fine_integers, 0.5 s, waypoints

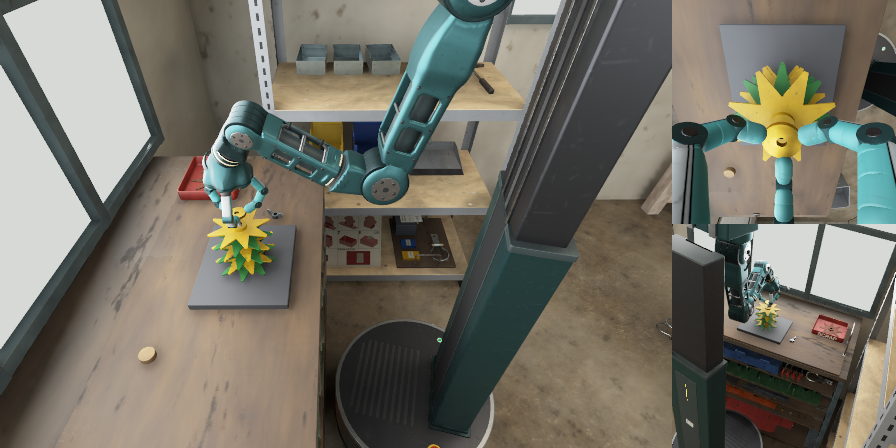R 471 74 975, 0 1 -100, -96 27 0, 34, tips 0 -28 136, 21 12 136, -20 12 136. Base. Camera 118 628 1518, 17 -72 -67, -97 -23 0
47072,7420,97530,-18923,25023,143,3389,0,-2802,13637,2130,1230,13609,-2003,1156,13616,0,0,0

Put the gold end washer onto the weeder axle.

47172,7358,97384,-18909,25014,62,1905,0,-2177,13327,1357,745,13173,-1182,702,13158,-4,0,-4
